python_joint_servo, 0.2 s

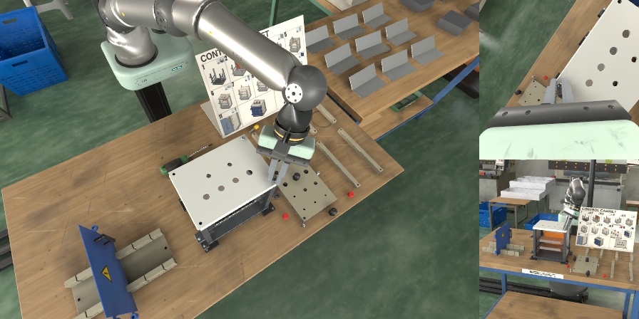R joints -15 62 -2 30 -18 78 66, 789 115 239, 25 -29 -93, -76 -65 0, 9. Torso joints 592. Base. Camera 935 -81 750, -40 26 -88, 52 86 2
arm.servo_j([-0.262, 1.089, -0.036, 0.530, -0.320, 1.353, 1.151])
arm.gripper.move(0.009)
torso.move(0.592)
base.move(0.000, 0.000, 0.000)

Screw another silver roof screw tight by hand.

arm.servo_j([-0.261, 1.094, -0.035, 0.523, -0.319, 1.358, 1.152])
arm.gripper.move(0.000)
